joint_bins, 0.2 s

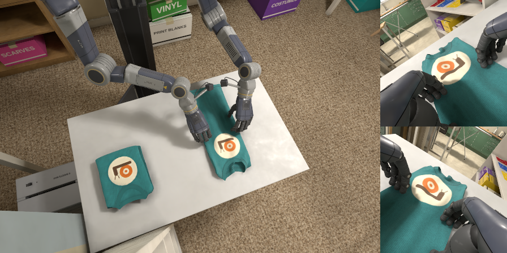R joints -24 30 -40 59 -13 -53 69, 485 162 21, 4 21 -98, 100 8 5, 53, tips 15 12 124, 21 81 125, 4 81 125, -13 82 121, -28 83 109. L joints 83 25 -78 79 52 -51 -24, 489 292 23, 2 -22 -97, -99 16 -5, 53, tips 15 -13 125, 21 -81 126, 4 -81 126, -13 -81 122, -27 -84 109. Torso joints 677. Base. Camera 787 -48 922, -34 16 -92, 33 94 4

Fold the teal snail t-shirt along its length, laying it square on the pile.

128 128 128 125 127 130 129 142 128 128 128 128 128 128 128 128 128 128 128 128 128 128 128 128 128 128 127 128 129 127 142 128 128 128 128 128 128 128 128 128 128 128 128 128 128 128 128 128 128 128
